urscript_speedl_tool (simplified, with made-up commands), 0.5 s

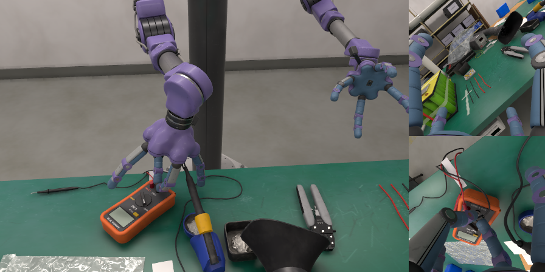R -112 653 635, -29 95 -10, 34 0 -94, 2, tips 0 -11 178, 116 0 177, 1 11 178, -115 0 177. L 477 567 853, -22 7 -97, -97 -13 21, 195, tips 0 110 179, 110 0 179, 0 -110 179, -110 0 179. Camera 723, 0 62 78, 100 0 0

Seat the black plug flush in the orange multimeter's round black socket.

right: speedl(in_tool([0.002, 0.000, 0.004, 0.01, -0.03, 0.05]), a=5)
right: rq_move(255)
right: set_thumb([0.000, -0.024, 0.017])
right: set_index([-0.002, 0.000, 0.002])
right: set_middle([-0.001, 0.033, 0.027])
right: set_ring([0.003, 0.000, 0.000])
left: speedl(in_tool([0.000, 0.000, 0.000, 0.00, 0.00, 0.00]), a=5)
left: rq_move(0)
left: set_thumb([0.000, 0.000, 0.000])
left: set_index([0.000, 0.000, 0.000])
left: set_middle([0.000, 0.000, 0.000])
left: set_ring([0.000, 0.000, 0.000])
